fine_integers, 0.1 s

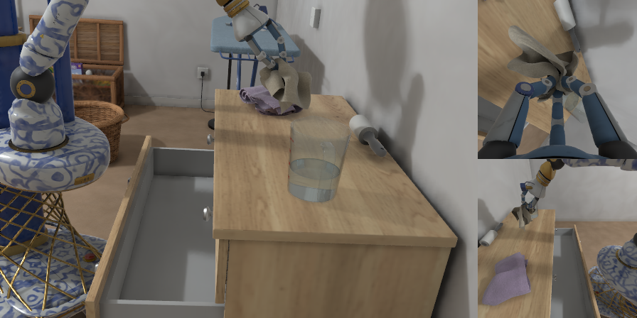R 600 355 525, 54 36 -76, 83 -36 42, 3, tips 0 -10 148, 8 6 148, -7 5 148. Camera 1305 -569 781, -60 69 -41, 73 68 7
59980,35550,52455,23288,17547,10652,276,0,-987,14765,820,592,14823,-679,453,14840

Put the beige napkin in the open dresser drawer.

59961,35587,52437,23300,17551,10621,5176,0,2614,12092,-3151,-1850,10546,3372,-1984,10466
